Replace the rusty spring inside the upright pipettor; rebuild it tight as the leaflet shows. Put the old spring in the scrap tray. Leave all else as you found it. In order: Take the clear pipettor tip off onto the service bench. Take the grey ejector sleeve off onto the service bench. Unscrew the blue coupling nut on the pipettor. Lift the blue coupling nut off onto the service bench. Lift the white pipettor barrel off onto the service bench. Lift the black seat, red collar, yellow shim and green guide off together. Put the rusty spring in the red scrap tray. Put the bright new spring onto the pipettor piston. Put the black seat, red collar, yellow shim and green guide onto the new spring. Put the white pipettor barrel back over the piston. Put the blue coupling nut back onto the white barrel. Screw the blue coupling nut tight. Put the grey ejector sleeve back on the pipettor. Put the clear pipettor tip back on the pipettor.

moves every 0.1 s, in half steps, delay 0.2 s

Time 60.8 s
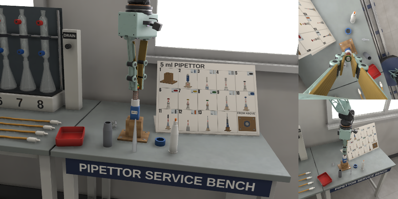C516 R491554483500600500439500420020e420385444

R491426508
R479434516
R460470528
R448508540
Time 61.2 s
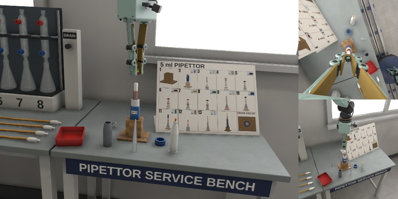C516 R490540484501600501439501420020e414377441

R441546545
R439566546
R443576544
R447578538
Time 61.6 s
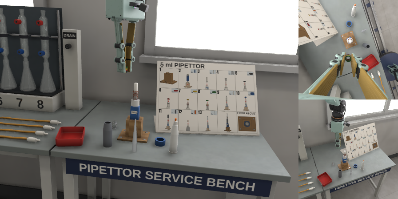C516 R478543493501600499439500421020e408375446

R449580537
R450584537
R452584536
R452584536
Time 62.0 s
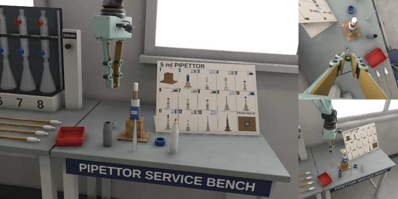C516 R467561502500600499439500420020e409382457

R453586533
R455588532
R457586532
R459582531
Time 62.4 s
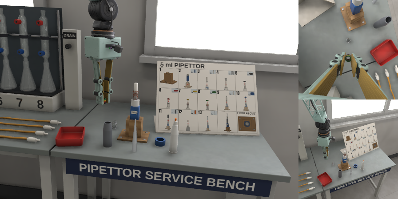C516 R455583510500600499439499421020e411396472

R468570522
R480552515
R490532507
R496522502
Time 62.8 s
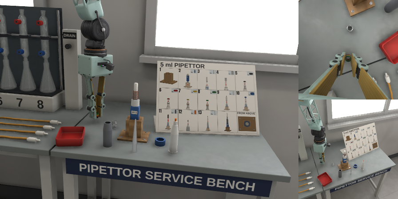C516 R449597515500600499439499420020e413405481

R500512500
R502504499
hold
hold
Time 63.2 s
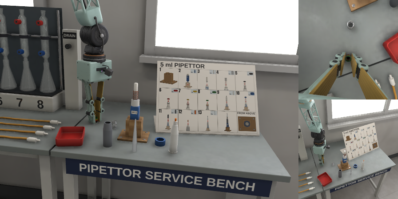C516 R448601516500600500439500420020e414409483

R500500500500500500522
hold
hold
hold
hold
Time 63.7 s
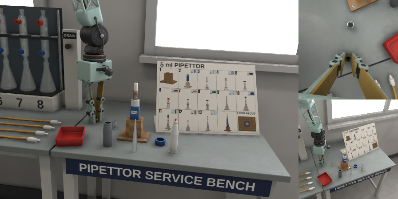C516 R448601516500600500439500420025e414409483

hold
R502500499
R513486490
R528468479
R543446468
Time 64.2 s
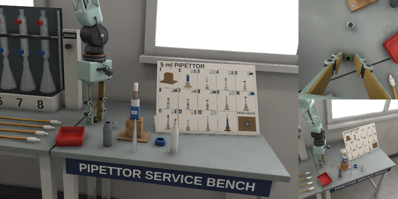C516 R448601515500600500439500420043e414408482

R552434460
R559428455
R561426454
R562428456
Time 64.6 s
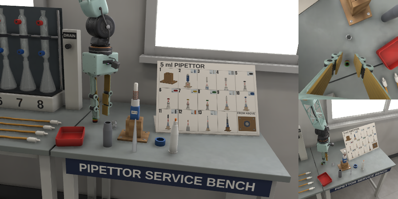C516 R458589508500600501439501420043e416398470

R561428454
R563432453
R564436453
R569450448
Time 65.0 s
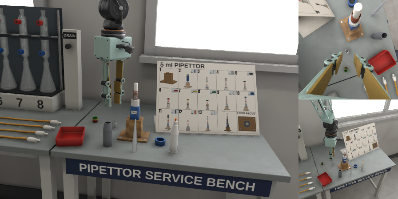C516 R470574499500600501439501420043e417391460

R573466447
R563482453
R544494466
R525500483
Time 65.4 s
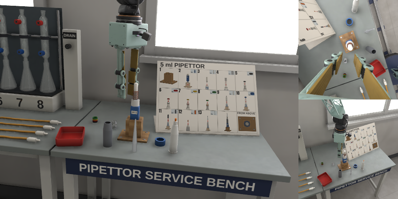C516 R485563488500600501439501420043e420387449

hold
hold
hold
hold
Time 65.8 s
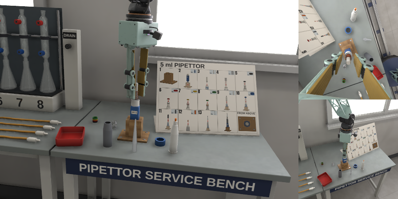C516 R491562483499600501439500420043e423389445

R500500500500500500472
hold
hold
hold
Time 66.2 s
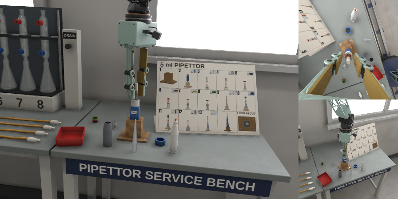C516 R492562483500600500439500420039e423388445

hold
hold
R500494500
R500478500
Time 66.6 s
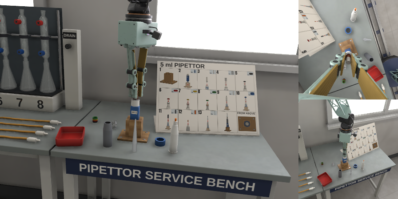C516 R491562483500600500439500420019e423389445

R500460500
R500442500
R500430500
R497422499
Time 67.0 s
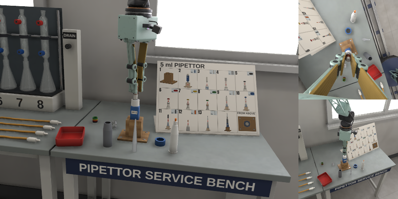C516 R491556483500600501439501420019e421386444

R490422498498498501500
R478424494
R457442490498498501500
R435480485499496503500
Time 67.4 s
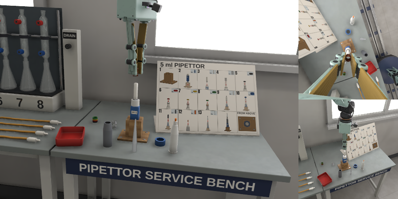C516 R489537482501600500440501420019e411374439

R420520482
R420548480499498503500
R420560480499498503500
R424572481499496503500
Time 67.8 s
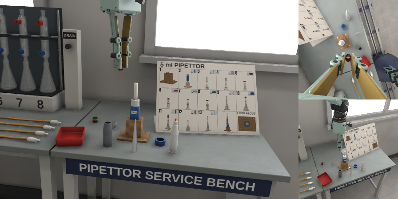C516 R475537479501600500442501419019e404368438

R427574482
R432578484501498502500
R436580484501496502500
R438580483
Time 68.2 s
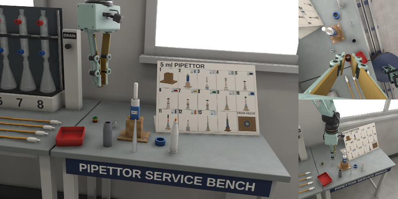C516 R459553475501600500443501418019e403369441

R439582485499498503500
R444582487501498502500
R451576488501496502500
R468558492
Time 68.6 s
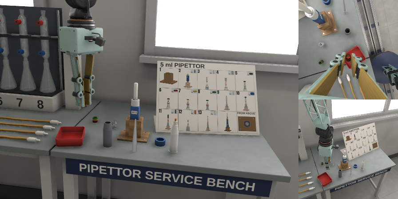C516 R445571472500600500445500416019e408375447

R483538496
R493516499
hold
R500498500
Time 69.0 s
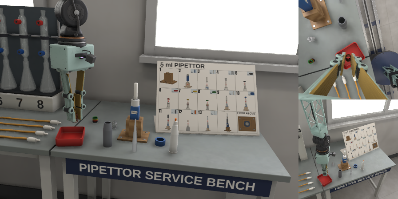C516 R439583470500600500447500415019e414384453

hold
R497506499
R488522498
R484540498
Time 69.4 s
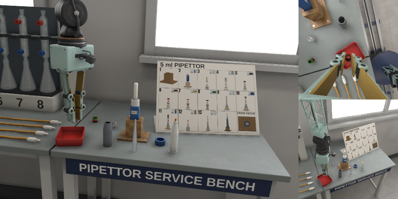C516 R439583470500600500447500415019e414384453

R484554498
R488556498
R493546499
R497530499
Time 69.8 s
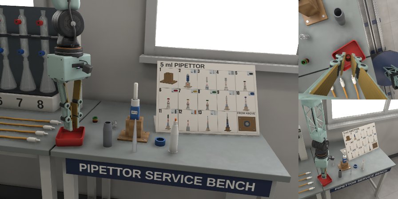C516 R436594470500600500446500416019e419393458

R500518500
R500512500
R500506500
hold
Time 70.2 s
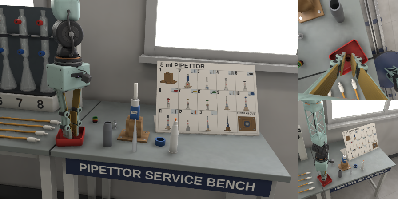C516 R435599470500600500447500415019e422397460

hold
R500502500500500500515
hold
hold
hold
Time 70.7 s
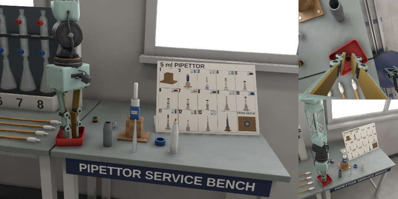C516 R435599470500600500447500415019e422397461

hold
hold
R500490500
R500466500500496500500
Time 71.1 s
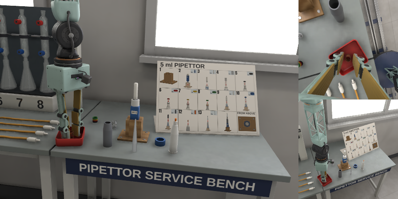C516 R435599470500600500447500415034e422398461

R500440500500494500500
R501416502500492500500
R503404503498492501500
R506398504498490501500
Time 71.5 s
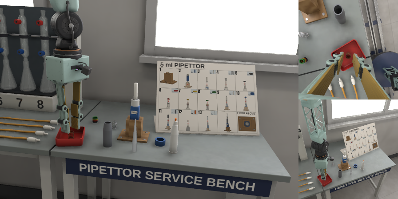C516 R435590470500600501449501414034e418391458

R508400508498490501500
R508400509498490501500
R512400512499490503500
R517400514501492502500
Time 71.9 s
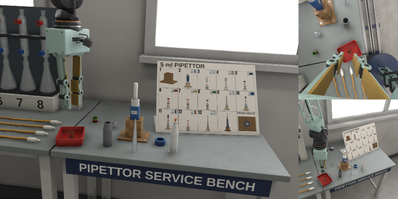C516 R436567471501600500456501410034e404374449

R527408523501492502508
R537424534498490501500
R546452546498490501500
R553492553500492500500
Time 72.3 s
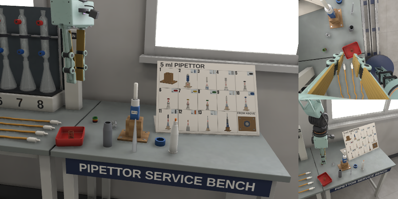C516 R441546475501600501462501407036e392361440

R559532555500492500500
R556564554500492500500
R549578548502490499500
R544586542504490498500
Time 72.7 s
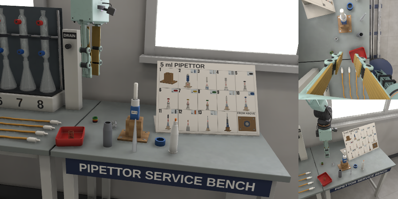C516 R454549488499600499469499405042e398369448

R538590538503490497500
R534592533503490497500
R531594530503492497500
R529594527503492497500
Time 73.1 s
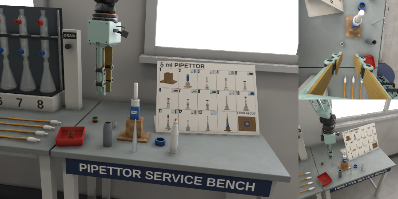C516 R462568496498600499477498403042e411385458

R522586521503492497500
R512566512503494497500
R507542506503496497500
R501518502
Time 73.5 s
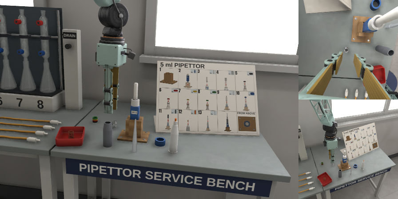C516 R467586500498600499482498402042e420399466

R500504500
hold
hold
R510518502
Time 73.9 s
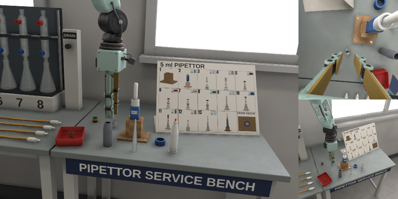C516 R467588500500600500483500401042e421401466

R519534505
R515546504
R505542502
R501534502
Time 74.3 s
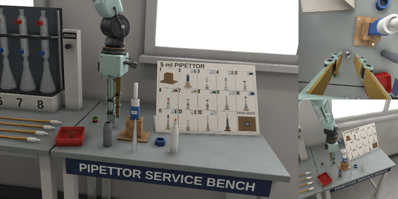C516 R470593501499600499483499401042e423404467

R500524500
hold
hold
R500500500
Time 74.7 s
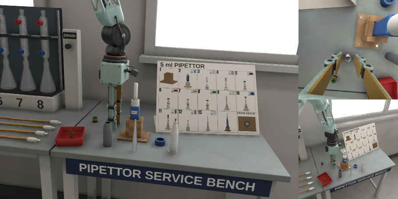C516 R470600501499600500483499401042e427410469

R500500500502500499473
hold
R500500500
hold
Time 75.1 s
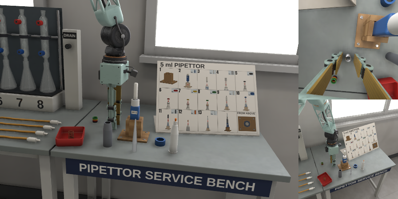C516 R470600501500600500483500401042e427410469

hold
hold
hold
hold
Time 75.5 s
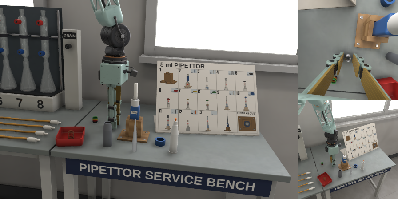C516 R470600501500600501483501401026e427410469

hold
hold
R500476500500504500500
R500448500500508500500
R501422497498512501500
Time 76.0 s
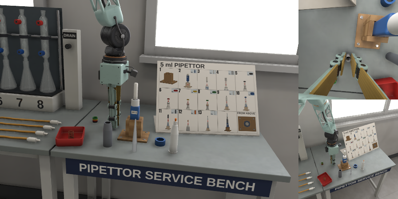C516 R470599501500600500483500402018e427410469

R504410498498516501500
R505404496499518503500
R506402493499518503500
R509404492499518503500
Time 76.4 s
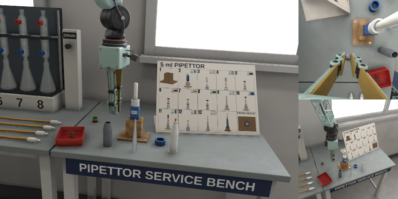C516 R471579501501600501471501404018e419395463

R513404490498518501500
R520406485498518501500
R527410477499518503500
R538418468499518503500
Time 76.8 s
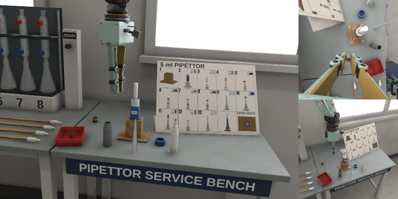C516 R473558498501600500458501409018e411382454

R548432460498518501500
R557460451498518501500
R562488447500518500500
R553510457500514500500
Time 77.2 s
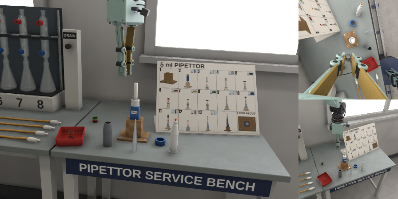C516 R482543491500600500447500415018e409377447

R536516472499508498500
R518512486
hold
hold
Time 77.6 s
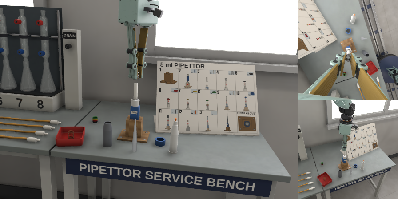C516 R491545483499600501440500420018e416379441

hold
R498516501
R501530502
R501544502
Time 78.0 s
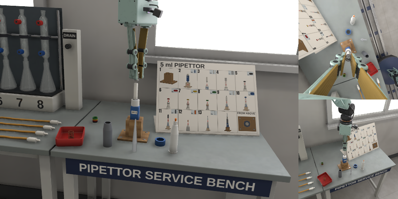C516 R491546482500600500440500420018e416380442

R500550500
R500554500
R500550500
R500536500
